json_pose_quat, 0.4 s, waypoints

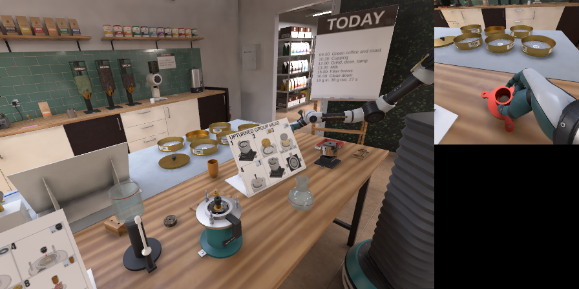R 583 -482 873, 46 40 -79, 66 -76 0, 26, tips 14 19 124, 16 75 125, 7 44 69, -10 40 62, -21 39 56. Base. Camera 881 832 1380, 11 -92 -37, -99 -9 -7
{"arm": {"position": [0.583, -0.482, 0.873], "rotation": [0.113, -0.886, -0.331, -0.304], "gripper": 0.026, "thumb": [0.014, 0.019, 0.124], "index": [0.016, 0.075, 0.125], "middle": [0.007, 0.044, 0.069], "ring": [-0.010, 0.040, 0.062], "little": [-0.021, 0.039, 0.056]}, "base": [0.000, 0.000, 0.000]}

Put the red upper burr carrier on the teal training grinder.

{"arm": {"position": [0.575, -0.477, 0.968], "rotation": [0.116, -0.886, -0.330, -0.304], "gripper": 0.011, "thumb": [0.017, 0.041, 0.119], "index": [0.018, 0.053, 0.120], "middle": [0.006, 0.044, 0.065], "ring": [-0.010, 0.041, 0.058], "little": [-0.021, 0.041, 0.053]}, "base": [0.000, 0.000, -0.001]}
